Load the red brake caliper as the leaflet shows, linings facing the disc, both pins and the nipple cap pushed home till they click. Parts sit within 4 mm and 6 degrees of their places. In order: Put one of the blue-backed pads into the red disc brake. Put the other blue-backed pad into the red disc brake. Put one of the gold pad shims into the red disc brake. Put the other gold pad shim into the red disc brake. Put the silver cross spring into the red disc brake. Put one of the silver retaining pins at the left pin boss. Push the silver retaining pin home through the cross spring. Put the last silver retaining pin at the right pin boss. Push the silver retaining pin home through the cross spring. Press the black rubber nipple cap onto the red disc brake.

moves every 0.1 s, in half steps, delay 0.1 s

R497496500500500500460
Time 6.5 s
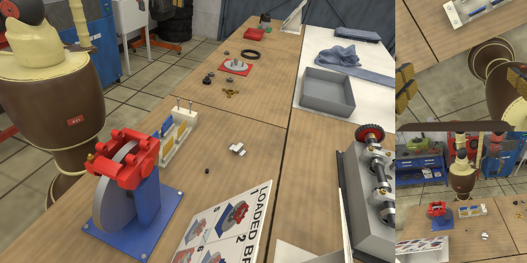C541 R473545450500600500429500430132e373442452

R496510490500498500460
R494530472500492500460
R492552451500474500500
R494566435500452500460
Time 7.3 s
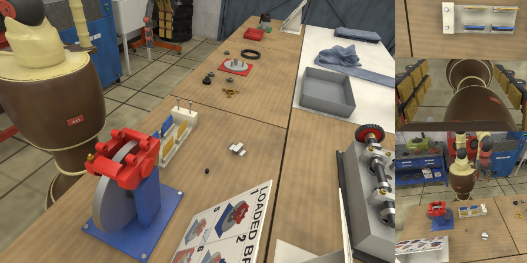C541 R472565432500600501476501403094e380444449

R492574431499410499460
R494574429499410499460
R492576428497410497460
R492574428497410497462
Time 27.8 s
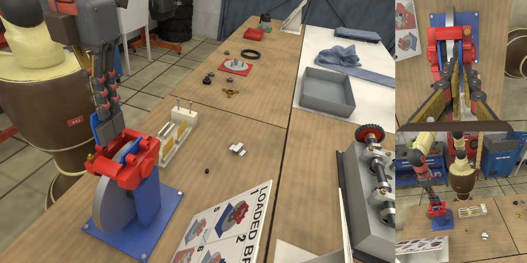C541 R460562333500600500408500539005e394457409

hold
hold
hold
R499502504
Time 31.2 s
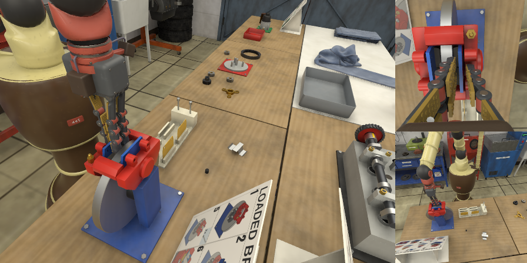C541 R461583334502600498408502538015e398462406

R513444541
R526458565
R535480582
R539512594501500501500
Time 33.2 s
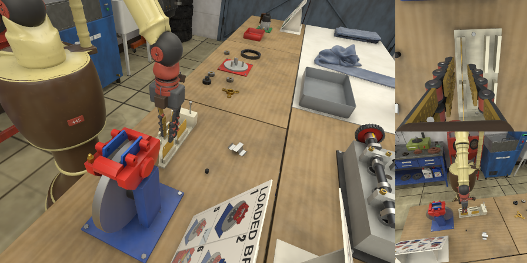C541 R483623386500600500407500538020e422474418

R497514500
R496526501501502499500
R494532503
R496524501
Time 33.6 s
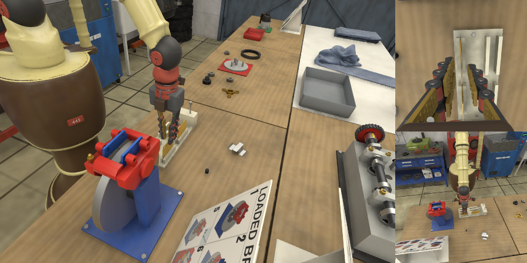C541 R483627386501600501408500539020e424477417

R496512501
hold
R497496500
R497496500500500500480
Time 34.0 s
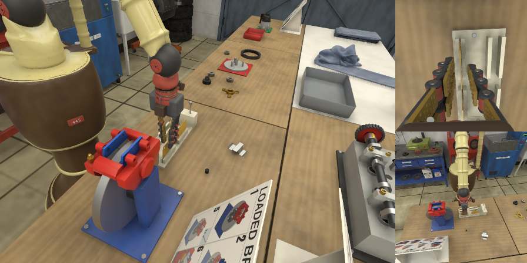C541 R483630386501600501408500539020e424478417

hold
hold
hold
hold
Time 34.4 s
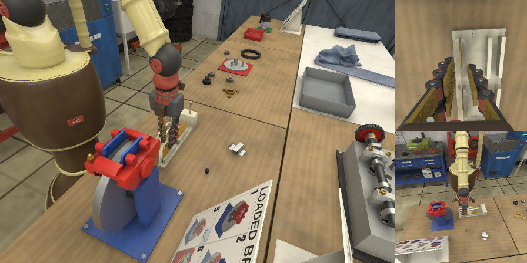C541 R483630386500600501408500539020e424478417

hold
hold
hold
hold
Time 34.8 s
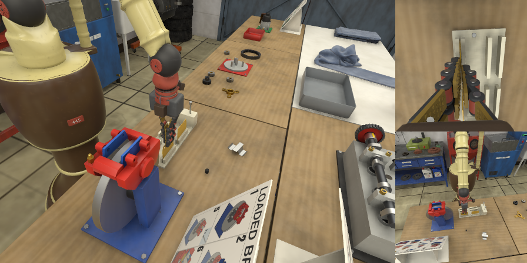C541 R483630386500600501408500539001e424478417

hold
hold
hold
hold
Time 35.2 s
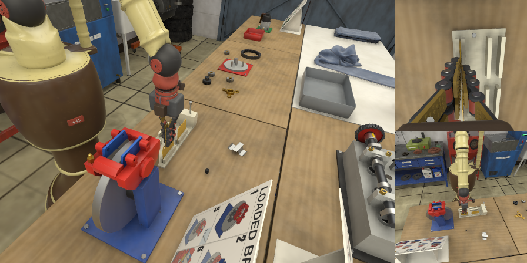C541 R483630386500600501408500539001e424478417

R497472500
R497444500
R497412500
R494396497499500501500
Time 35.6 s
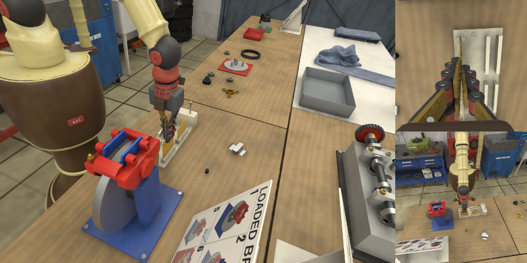C541 R483623386501600501408500539001e422475418

R494384492496500501500
R493382487493500504500
R491382483492500506500
R488382477492500506500
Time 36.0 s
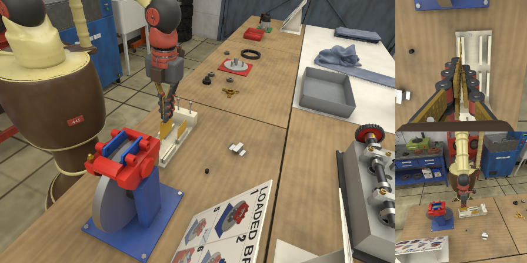C541 R482600384500600497408501539001e412464423

R484384468492500506500
R478388459492500506500
R474394449492500506500
R468402438490500504500
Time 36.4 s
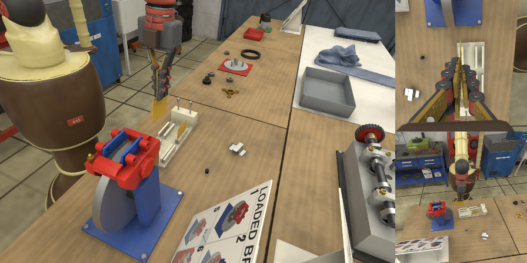C541 R479577377497600491408500538001e402456428

R464414425490500504500
R458426414490500504500
R454446404492500506500
R450464397493500504500
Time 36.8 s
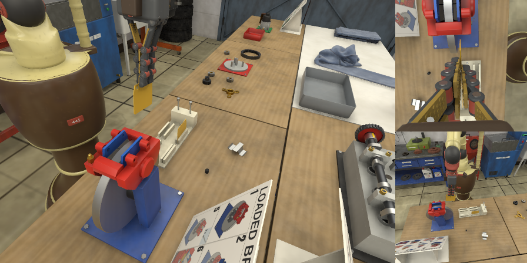C541 R472561362494599485408500538001e395452427

R450484394494500503500
R450498397494500503500
R458506414
R467510437
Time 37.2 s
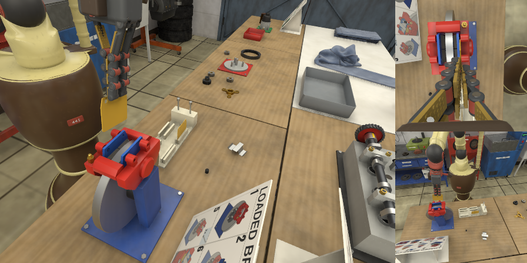C541 R462559340492598482408499538001e394453420

R481506468
R491502489
hold
hold
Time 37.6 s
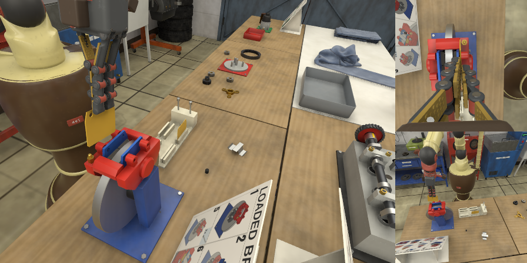C541 R459560334492598481408499538001e394454416

hold
R497504500
R499512501
R499514501
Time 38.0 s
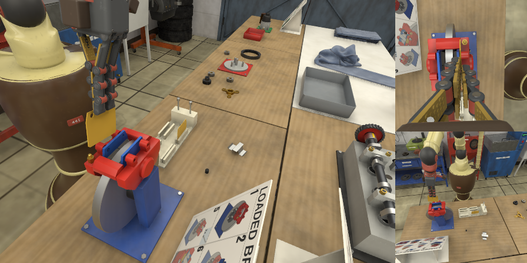C541 R459561334492598481408499538001e394454416

R499510501
R501504499500500497500
R503500497
R503496497506500497500
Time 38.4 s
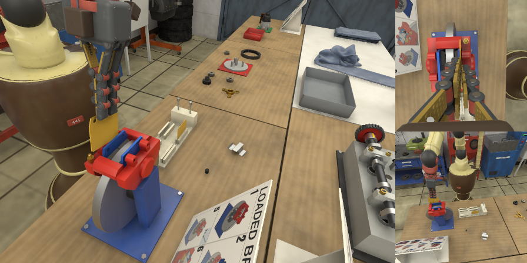C541 R460564334492598481408500538001e395455416

R500498500510500496500
R499502501515500493500
R497504503520500491500
R497506503521500490500
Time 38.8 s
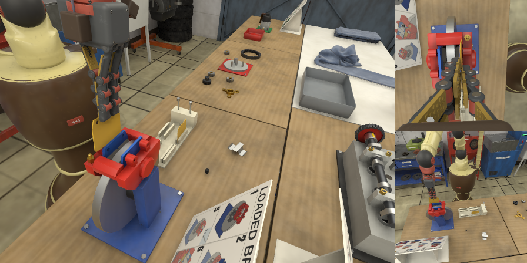C541 R460564334495599489408500538001e395456413

R497508503520500491500
R497504503511500494500
hold
hold
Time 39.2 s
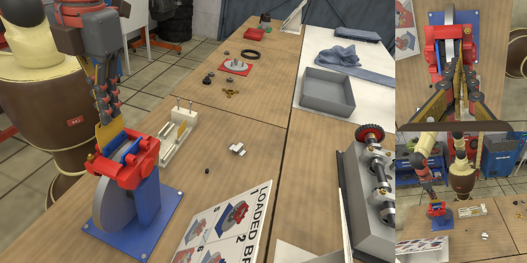C541 R460566334500600500408500538001e395458409

hold
hold
hold
R496498501
hold
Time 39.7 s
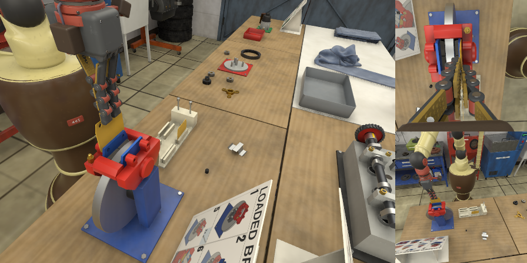C541 R460566335500600500408500538001e395458409

R496496501
hold
hold
R496520501
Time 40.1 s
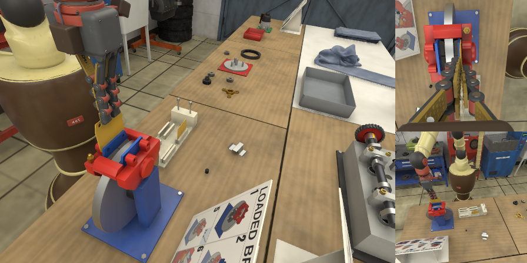C541 R460566335500600500408500538001e395458409

R496542501
R496552501
R497542500
R496534501
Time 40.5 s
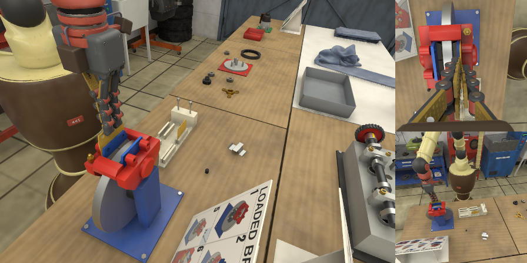C541 R460575335500600500408500538001e397460407

R496526501
hold
R496502501
hold
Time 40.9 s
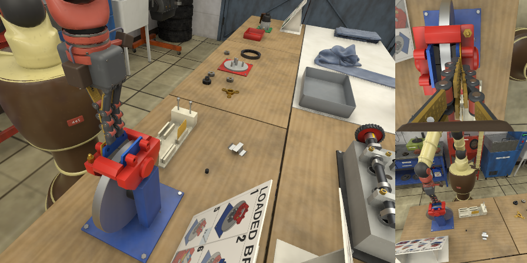C541 R460579335500600500408500538001e398461406

hold
R499498501500500500510
R499498501500500500507
hold
hold
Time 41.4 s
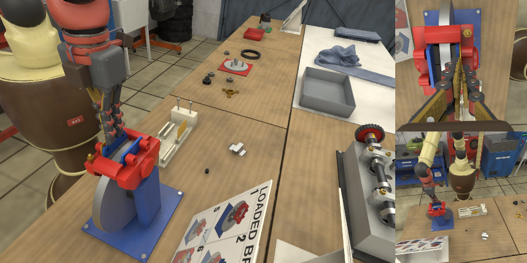C541 R460580335500600500408500538001e398461406

hold
hold
hold
R497496500
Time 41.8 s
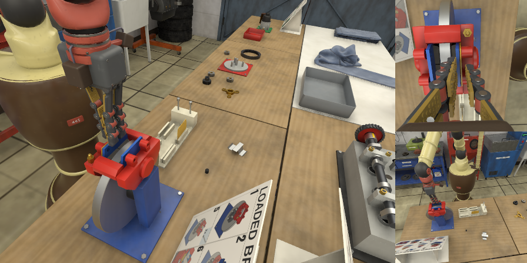C541 R460580335500600500408500538013e398461406

hold
hold
R499484504500500500507
R502472510
R512468534
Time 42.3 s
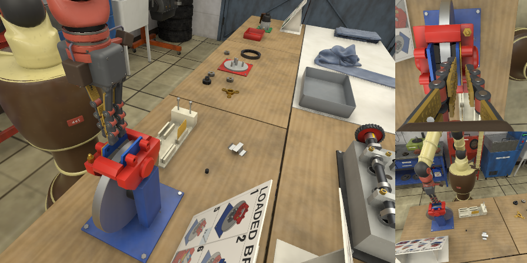C541 R460578335500600500408500538013e398461406

R522478561
R533490583
R538502596
R542510600
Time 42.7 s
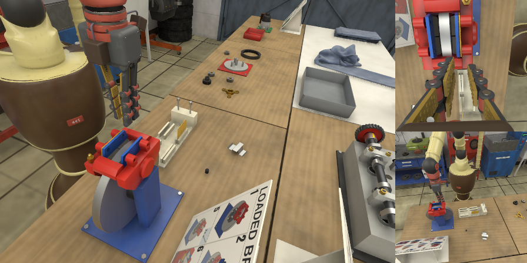C541 R466575348500600500408500538020e397458413

R540516599
R539522597
R538528596
R538532596
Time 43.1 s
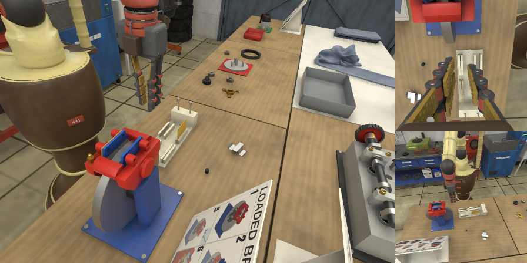C541 R475579369500600499408500538020e400456421

R538536593
R536542592
R535550587
R533556583
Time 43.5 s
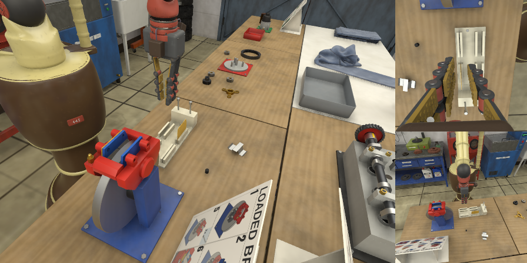C541 R483588388500600499408500538020e405458427

R532562579
R529572573
R526580565
R519588552
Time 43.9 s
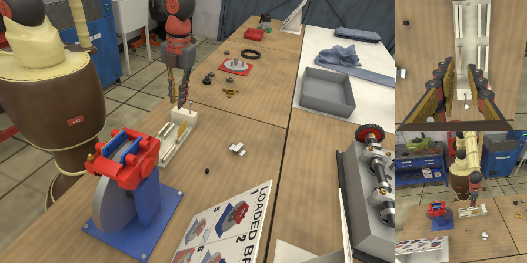C541 R490602404499600500408500538020e414463431

R513592538
R506580523
R502560510
R499530501
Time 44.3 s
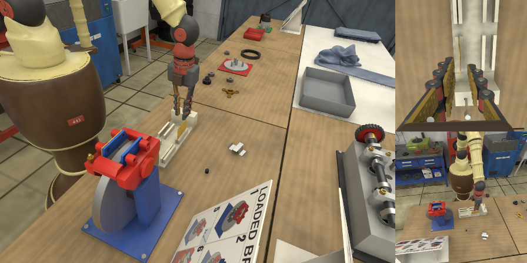C541 R494622412499600500408499538020e426474432

hold
hold
hold
Re517504497
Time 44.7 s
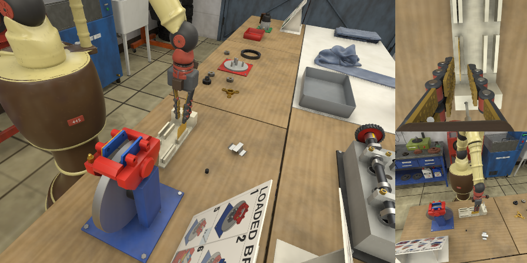C541 R493623412500600500408500538020e426474432

hold
R499506499
R499522499
R499532499
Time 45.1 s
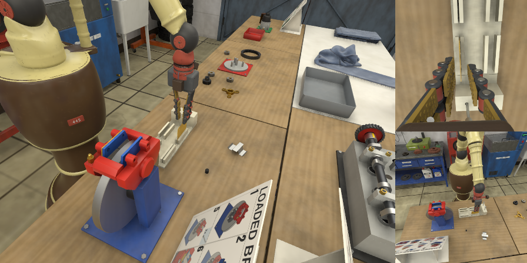C541 R494624412500600500408500538020e427474431

R499530499
R499518499
R497504500500500497500
hold
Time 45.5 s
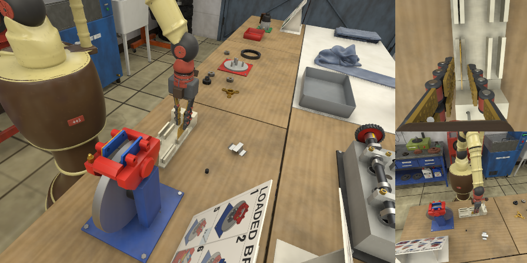C541 R494630411500600500408500538020e430478430

R496496501
R497498500500500500480
hold
hold
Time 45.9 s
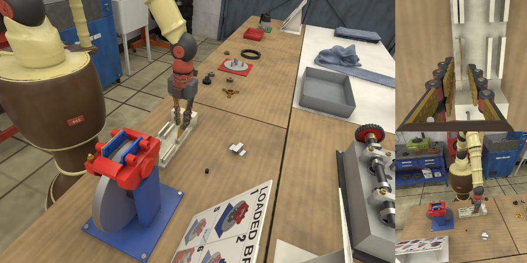C541 R494630411501600500408501538020e430478430

hold
hold
hold
hold
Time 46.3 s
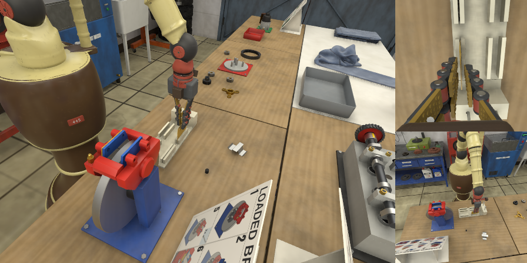C541 R494630411501600500408501538006e430478430

hold
hold
hold
hold
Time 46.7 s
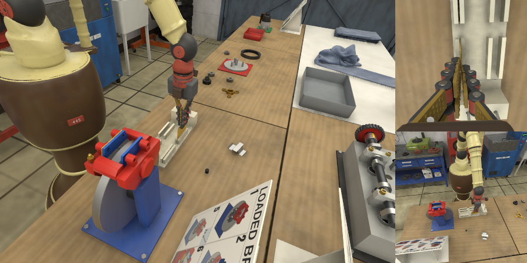C541 R494630411501600500408501538001e430478430

hold
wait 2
R497472500
R497446500
R500418492
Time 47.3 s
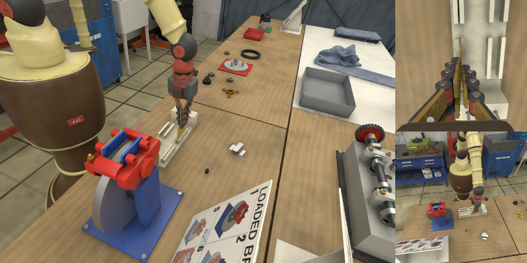C541 R494629411501600500408501538001e430477431

R500406483499500501500
R504398467497500503500
R505400455496500504500
R505402443494500503500
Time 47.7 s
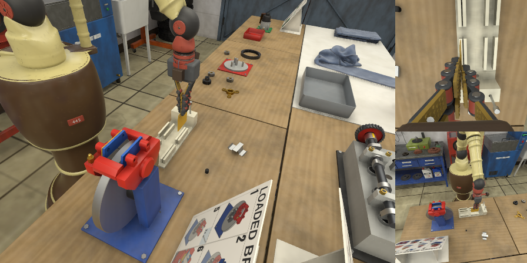C541 R494611408501600499408501538001e421468432

R504404436494500503500
R502408432492500503500
R498410428492500503500
R497414424493500504500
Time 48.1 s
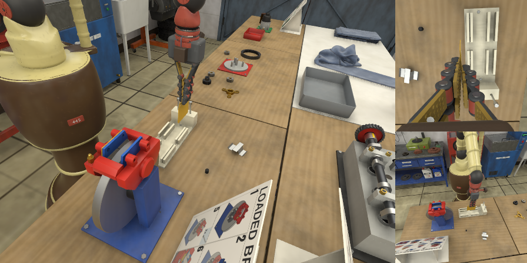C541 R496592395499600495408501538001e415462430

R494418421493500504500
R492424417492500503500
R487428414492500503500
R481432411492500503500
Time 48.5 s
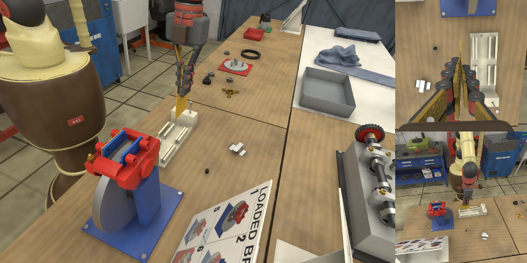C541 R495576379497599490408500538001e411460427

R475440408492500503500
R471448404492500503500
R465456404493500504500
R458464403493500504500
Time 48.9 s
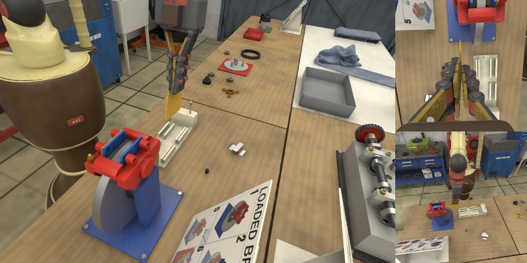C541 R491564360495599485407501538001e409459421

R452474403492500503500
R443488407
R440498413
R446504430
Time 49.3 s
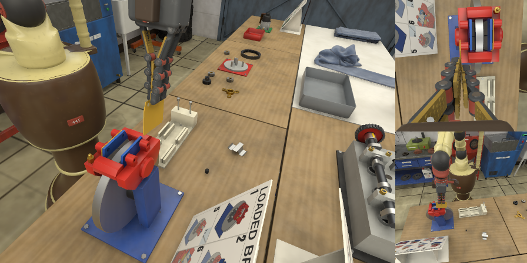C541 R481559340492598482408500538001e406460415

R457506449
R474504475
hold
hold
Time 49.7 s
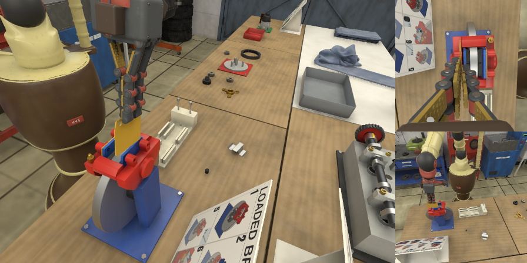C541 R473560328492598481407500538001e403460410

hold
R497504500
R496512499500500497500
R494514500
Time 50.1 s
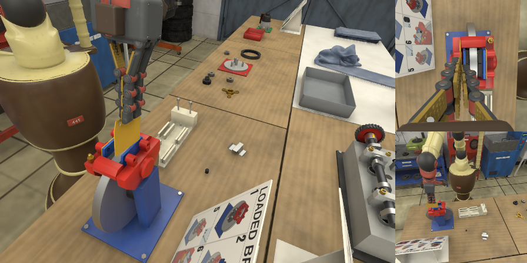C541 R473561329492598481407500538001e403460410

R494508500
R492502503
R490500504
R492498503504500499500
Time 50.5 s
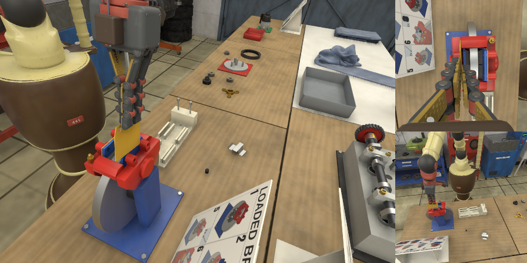C541 R472564329493598481407501538001e403461410

R494498503510500496500
R496502501517500494500
R499506501521500493500
R500508503523500491500
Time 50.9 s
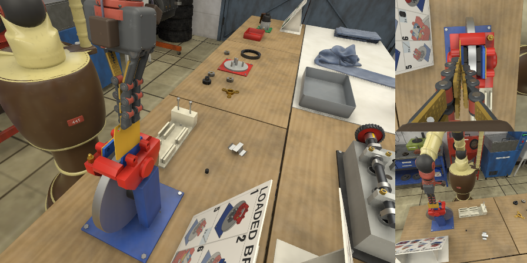C541 R471564329496599487408501538001e402461408

R500508503520500491500
R497502503511500494500
R496498501
hold
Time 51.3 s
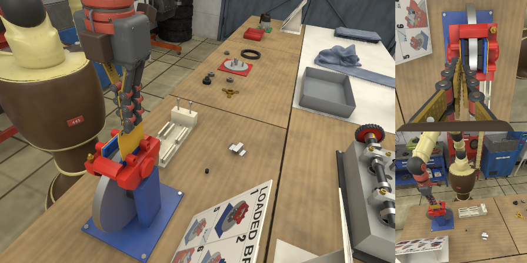C541 R472566329501600500408501538001e403463403

hold
R499520501
R499542499
R499552499
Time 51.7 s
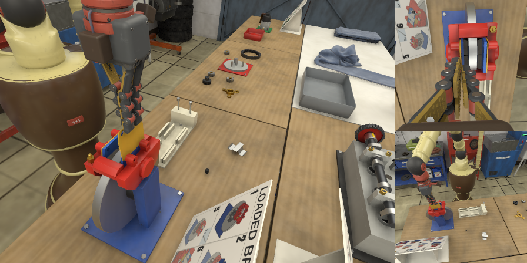C541 R472567330501600500408501538001e403464403

R500542500
R497532500
R496524501
R496512501
